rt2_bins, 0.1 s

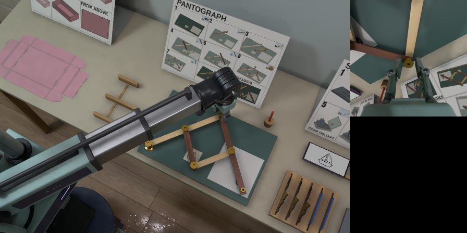R 459 637 69, 0 0 -100, -87 49 0, 33. Base. Camera 617 131 1239, -23 33 -92, 87 48 -5

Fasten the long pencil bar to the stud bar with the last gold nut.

0 128 128 128 128 128 174 169 128 128 128
